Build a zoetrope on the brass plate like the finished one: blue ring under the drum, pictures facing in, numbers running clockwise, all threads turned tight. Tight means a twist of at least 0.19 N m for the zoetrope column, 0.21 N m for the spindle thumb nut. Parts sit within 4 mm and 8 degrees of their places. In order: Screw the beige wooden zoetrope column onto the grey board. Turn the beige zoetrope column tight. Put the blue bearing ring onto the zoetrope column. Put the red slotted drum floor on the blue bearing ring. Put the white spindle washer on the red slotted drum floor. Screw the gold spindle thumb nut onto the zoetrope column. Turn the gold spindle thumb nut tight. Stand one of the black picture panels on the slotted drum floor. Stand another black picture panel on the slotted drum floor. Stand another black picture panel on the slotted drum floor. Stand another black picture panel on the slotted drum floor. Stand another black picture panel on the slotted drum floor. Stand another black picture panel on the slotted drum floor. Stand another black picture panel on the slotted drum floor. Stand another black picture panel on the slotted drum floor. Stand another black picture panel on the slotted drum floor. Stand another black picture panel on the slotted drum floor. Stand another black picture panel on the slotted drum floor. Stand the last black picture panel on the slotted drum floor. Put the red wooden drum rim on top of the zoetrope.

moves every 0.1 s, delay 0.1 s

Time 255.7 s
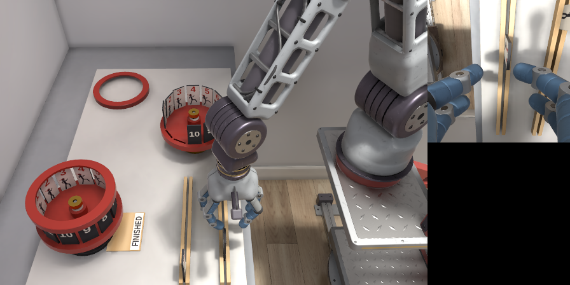C546 R510669360500600500400500497030t518477647i518523647m482541647r482459646e560531387

hold
hold
R493508500
R488517499
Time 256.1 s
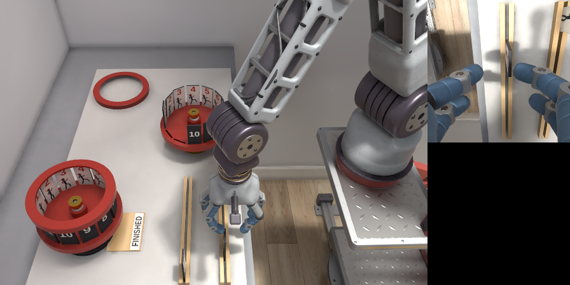C546 R510669360500600500400500498030t518477647i518523647m482541647r482459646e558532387

R490522499
R496520500
R499513500
R501505500
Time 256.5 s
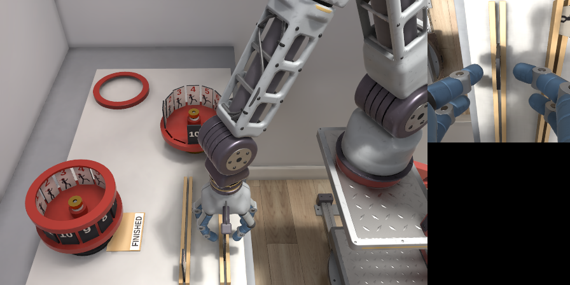C546 R507678359500600500400500498030t518477647i518523647m482541647r482459646e551536383

hold
hold
Rt500505501i500497501
Rt500504501
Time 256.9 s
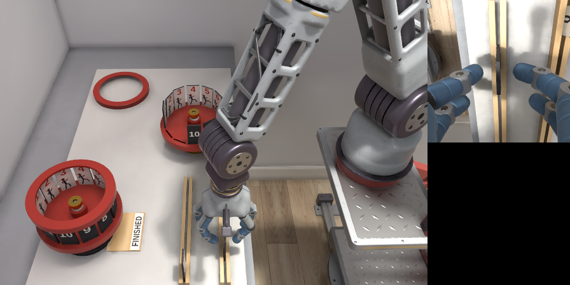C546 R507679359500600500400500498029t518478647i518523647m482541647r482459646e551536383

Rt500505501
Rt500506500i500496500
Rt500507499i500496500
Rt500508499i500495500
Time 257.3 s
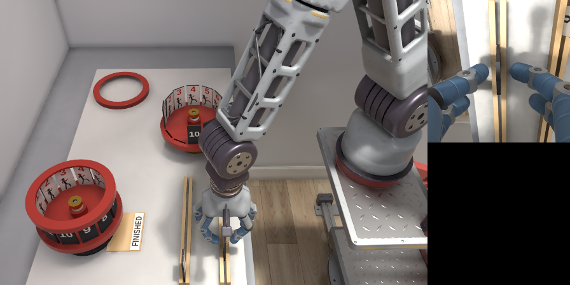C546 R507679359500600500400500498017t518485647i518518648m482541647r482459646e551536383

Rt500508498i500495499
Rt500506499i500495499
Ri500495499
Ri500495499
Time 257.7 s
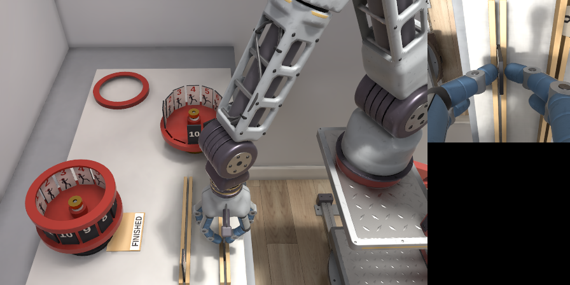C546 R507679359500600500400500498003t518493646i518513647m482541647r482459646e551536383

Ri500495499
Ri500495499
R500498500t500502499i500495499
R499486500i500494498
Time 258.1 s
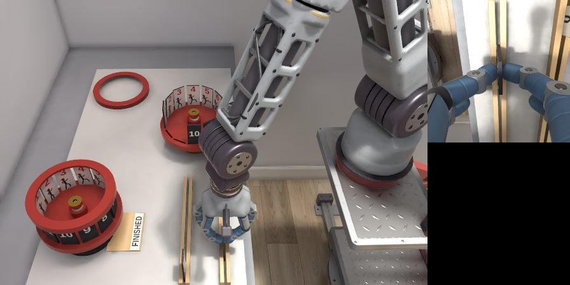C546 R507678359500600500400500498001t518493646i518510647m482541647r482459646e551536383

R498473503500498500500t500503499i500493497
R492467516500491500500
R484468531500485500500t500504499
R478472541500480500500
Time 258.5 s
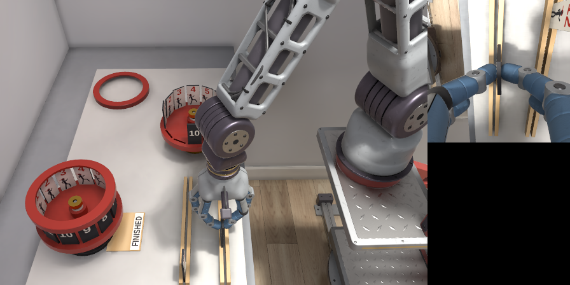C546 R503665366500600499401500486000t518493646i518509646m482541647r482459646e559531391

R476476544500478500500
R476479545501477500500
R476479546501477500500
R475479546501477500500
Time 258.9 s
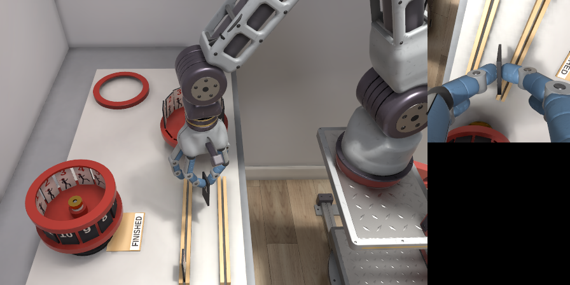C546 R493656386500600499411500454000t518493647i518509646m482541647r482459646e561529400

R475479545501477500500
R476479545501477500500
R476479546500477500500
R476479545500477501500
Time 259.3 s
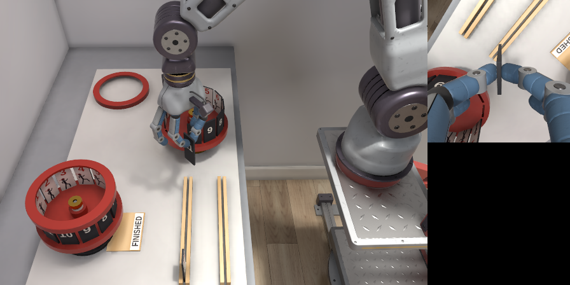C546 R482646406500600499432499427000t518493647i518509646m482541647r482459646e559529407

R477481543501478501500
R482484535501482500500
R486489525500487500500
R492494513
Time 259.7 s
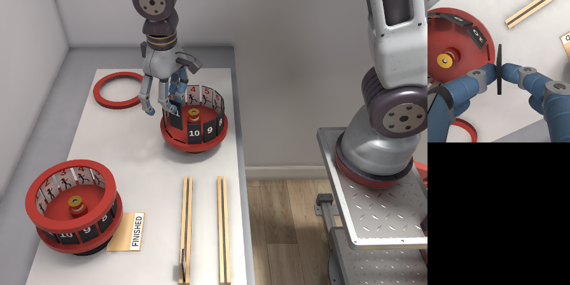C546 R474639421500600499454499411000t518493647i518509646m482541647r482459646e556530412

R498498504501498500500
R500500500
hold
hold
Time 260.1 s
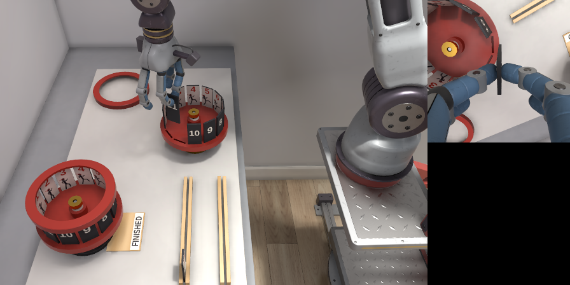C546 R474639422500600500456500410000t518493647i518509646m482541647r482459646e556531412

hold
R502514502501500499500
R504529505502499499500
R504538507502499499500
R504538507501500500500
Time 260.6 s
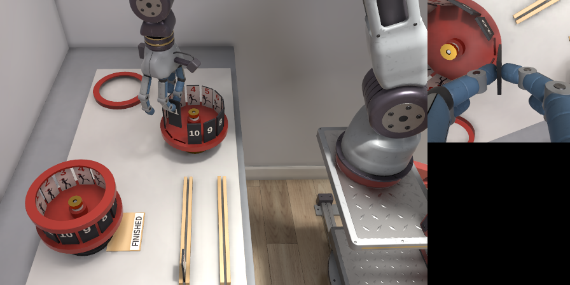C546 R475647423501600502456502410000t518493647i518509646m482541647r482459646e551533413

R502532504
R501521501
R500515500
R500513500
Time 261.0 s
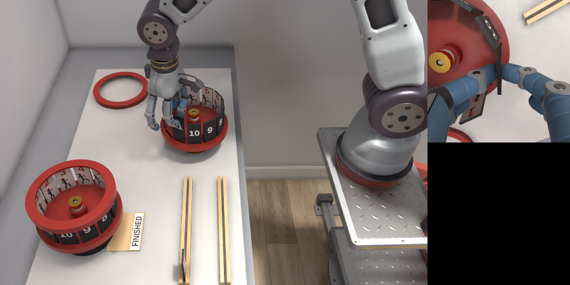C546 R475659425501600502456502410000t518493647i518509646m482541647r482459646e546536414

R500508500
hold
hold
hold
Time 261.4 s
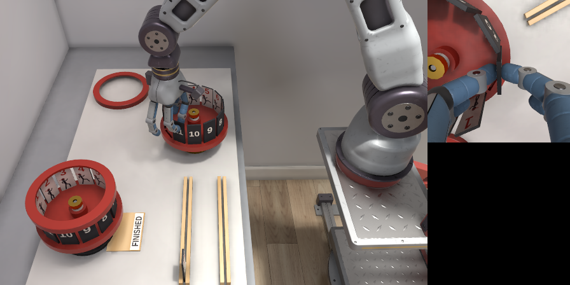C546 R475662425501600502456502410000t518493647i518509646m482541647r482459646e544536414

hold
R500500500500501500500
R499500500500502500500
R498500501500503500500
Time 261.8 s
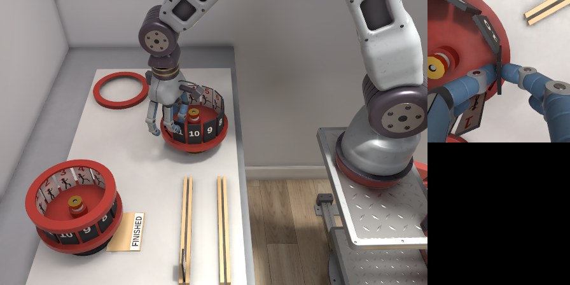C546 R475662425501600502455502411000t518493647i518509646m482541647r482459646e544536414

R498500502500503500500
R499500501500502500500
R500500501500502500500
hold
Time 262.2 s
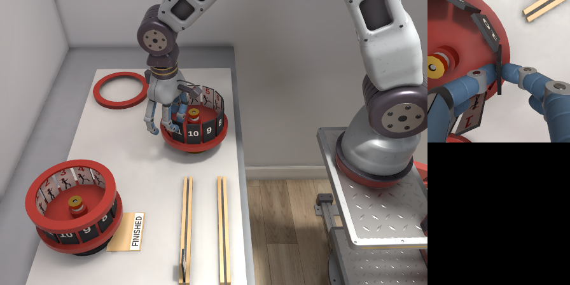C546 R475662425501600502452502412000t518493647i518509646m482541647r482459646e544537415

R500500500
hold
hold
Rt500496499i500503499
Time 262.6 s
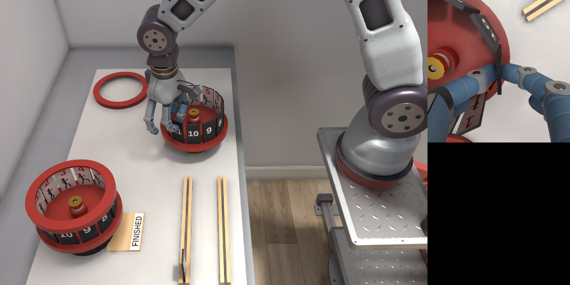C546 R475662425501600502451502413000t518493647i518509646m482541647r482459646e544537415

hold
Rt500496499
Rt500496499i500503499
Rt500494500i500504500
